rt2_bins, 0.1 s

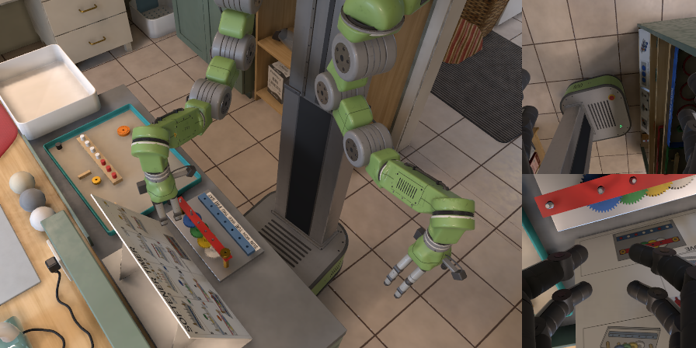R 545 -14 135, 1 1 -100, 37 93 1, 33, tips 18 -25 147, 18 25 146, -18 24 146, -18 -24 147. L 245 555 125, 0 0 -100, 96 -29 0, 126, tips 18 74 147, 18 -74 147, -18 -74 147, -18 74 147. Base. Camera 905 618 1135, -48 -42 -77, -68 73 2

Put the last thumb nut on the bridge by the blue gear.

0 131 106 128 127 128 146 187 128 128 128 128 128 128 128 128 128 128 128 128 128 128 128 128 128 128 0 128 128 128 128 128 128 128 128 128 128 128 128 128 128 128
